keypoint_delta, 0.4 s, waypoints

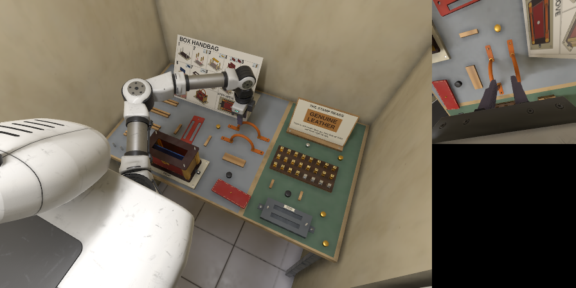R 70 869 687, 0 100 -1, 45 1 89, 30. Base. Camera 1007, -4 84 54, 100 4 0

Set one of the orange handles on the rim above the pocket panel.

R537521518501501503501500504 B500500500
